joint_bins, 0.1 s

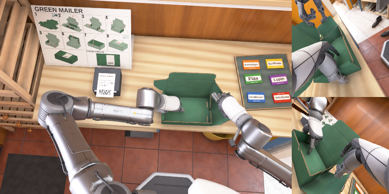R joints 7 44 -48 130 -6 -42 36, 509 -120 127, 45 19 -87, 67 58 47, 18, tips 16 27 122, 17 75 123, 7 47 80, -11 44 72. L joints 56 50 -94 115 42 -30 12, 493 66 17, 7 2 -100, -15 99 1, 58, tips 10 -1 134, 16 -104 134, 7 -47 79, -11 -43 70. Torso joints 817. Base. Camera 128 144 1246, 33 3 -94, 7 -100 -1

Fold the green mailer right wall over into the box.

121 109 132 122 105 121 132 45 128 128 128 128 128 128 128 128 128 128 128 128 128 128 128 128 128 128 128 136 128 128 128 128 128 128 128 128 128 128 128 128 128 128 128 128
